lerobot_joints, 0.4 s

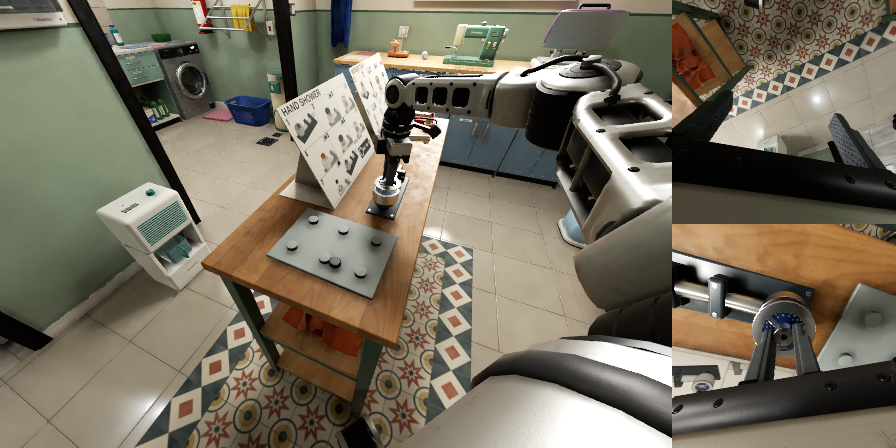R joints 101 49 -114 60 104 -80 -59, 542 -412 105, 0 0 -100, -92 39 0, 20. L joints -9 122 29 121 126 -87 41, 322 292 277, 0 0 -100, 0 100 0, 110. Torso joints 374. Base. Head -27 43. Camera 114 -38 452, 65 -33 -68, -45 -89 0
{"right_j1.pos": 100.7, "right_j2.pos": 48.9, "right_j3.pos": -113.8, "right_j4.pos": 59.8, "right_j5.pos": 104.2, "right_j6.pos": -79.9, "right_j7.pos": -59.1, "right_grip.pos": 18, "left_j1.pos": -9.4, "left_j2.pos": 122.2, "left_j3.pos": 28.6, "left_j4.pos": 121.2, "left_j5.pos": 125.7, "left_j6.pos": -87.0, "left_j7.pos": 41.1, "left_grip.pos": 100, "t1.pos": 373.8, "forward.pos": 0.0, "left.pos": 0.0, "turn_left.pos": 0.0, "pan.pos": -27.0, "tilt.pos": 42.9}

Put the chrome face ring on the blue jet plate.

{"right_j1.pos": 99.3, "right_j2.pos": 48.8, "right_j3.pos": -113.6, "right_j4.pos": 59.6, "right_j5.pos": 104.0, "right_j6.pos": -78.7, "right_j7.pos": -59.2, "right_grip.pos": 14, "left_j1.pos": -9.4, "left_j2.pos": 122.2, "left_j3.pos": 28.7, "left_j4.pos": 121.1, "left_j5.pos": 125.7, "left_j6.pos": -87.0, "left_j7.pos": 41.1, "left_grip.pos": 100, "t1.pos": 373.8, "forward.pos": 0.0, "left.pos": 0.0, "turn_left.pos": 0.0, "pan.pos": -27.0, "tilt.pos": 42.9}
